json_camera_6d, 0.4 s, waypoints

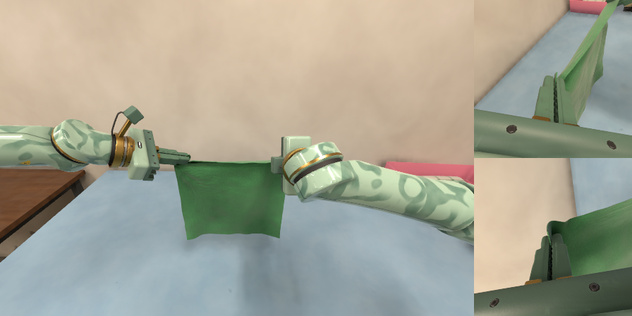R 115 7 483, 1 -7 100, 0 100 7, 2. L -134 1 487, 74 11 66, 39 74 -55, 2. Base. Head 0 28. Camera 572, 0 -88 -47
{"right": {"position": [0.115, 0.007, 0.483], "rotation": [1.000, -0.004, -0.008, 0.005, 0.997, 0.071], "gripper": 0.002}, "left": {"position": [-0.134, 0.001, 0.487], "rotation": [0.552, -0.664, -0.504, 0.386, 0.740, -0.552], "gripper": 0.002}, "base": [0.000, 0.000, 0.000], "head": [-0.002, 0.488]}

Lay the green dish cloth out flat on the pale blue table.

{"right": {"position": [0.115, 0.007, 0.483], "rotation": [1.000, -0.014, -0.016, 0.015, 0.997, 0.071], "gripper": 0.000}, "left": {"position": [-0.137, 0.001, 0.487], "rotation": [0.549, -0.663, -0.508, 0.377, 0.740, -0.557], "gripper": 0.001}, "base": [-0.006, -0.065, -0.021], "head": [-0.002, 0.491]}
